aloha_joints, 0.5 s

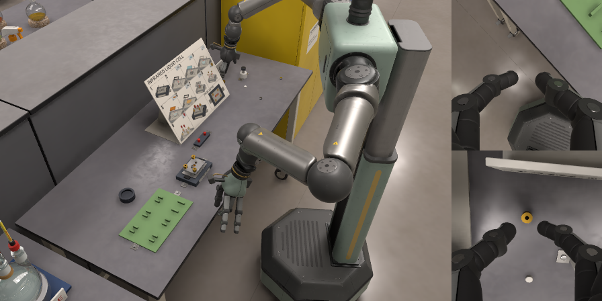R joints 93 73 -122 87 -52 -3 -152, 501 -546 60, 18 -5 -98, -24 -97 0, 22, tips 0 -21 145, 23 100 132, 0 19 147, -23 103 129. L joints 77 77 -95 131 -70 -38 -111, 446 373 135, 40 15 -90, 34 -94 -1, 17, tips 0 18 145, 23 -102 129, 0 -17 146, -23 -102 129. Torso joints 794. Base. Camera 368 1210 1146, 5 -74 -67, -100 -7 0
[1.347, 1.337, -1.654, 2.282, -1.223, -0.659, -1.939, 0.14, 0.000, 0.018, 0.145, 0.023, -0.102, 0.129, 0.000, -0.017, 0.146, -0.023, -0.102, 0.129, 1.626, 1.281, -2.121, 1.525, -0.911, -0.054, -2.652, 0.17, 0.000, -0.021, 0.145, 0.023, 0.100, 0.132, 0.000, 0.019, 0.147, -0.023, 0.103, 0.129, 0.794, 0.000, 0.000, 0.000]

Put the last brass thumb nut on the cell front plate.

[1.347, 1.337, -1.654, 2.283, -1.223, -0.659, -1.939, 0.14, 0.000, 0.019, 0.145, 0.023, -0.102, 0.130, 0.000, -0.017, 0.146, -0.023, -0.102, 0.129, 1.583, 1.261, -2.126, 1.503, -0.864, -0.058, -2.638, 0.17, 0.000, -0.020, 0.145, 0.023, 0.103, 0.128, 0.000, 0.018, 0.147, -0.023, 0.103, 0.129, 0.794, 0.000, 0.000, 0.000]
